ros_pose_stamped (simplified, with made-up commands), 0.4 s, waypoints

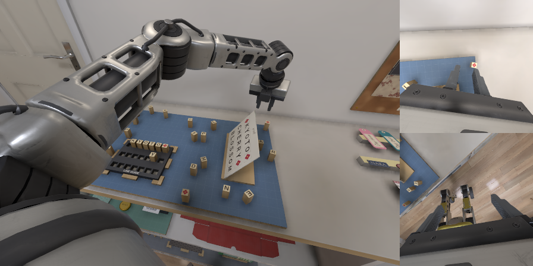R 290 -170 264, 0 0 -100, 0 -100 0, 110. L 664 168 132, 41 5 -91, 14 -99 0, 30. Base. Head 37 40. Camera 108 51 432, 61 46 -65, 60 -80 0
right_pose: {position: {x: 0.2898, y: -0.1704, z: 0.2640}, orientation: {x: 1.000, y: -0.001, z: 0.000, w: 0.000}}
right_gripper: {position: 0.1100}
left_pose: {position: {x: 0.6641, y: 0.1677, z: 0.1316}, orientation: {x: -0.975, y: -0.068, z: -0.212, w: 0.012}}
left_gripper: {position: 0.0299}
base: {forward: 0.0000, left: 0.0000, turn_left: 0.000}
head: {pan: 0.648, tilt: 0.702}

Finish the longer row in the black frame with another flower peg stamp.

right_pose: {position: {x: 0.2897, y: -0.1702, z: 0.2640}, orientation: {x: 1.000, y: -0.001, z: 0.000, w: 0.000}}
left_pose: {position: {x: 0.6902, y: 0.1407, z: 0.0724}, orientation: {x: -0.971, y: -0.084, z: -0.224, w: 0.019}}
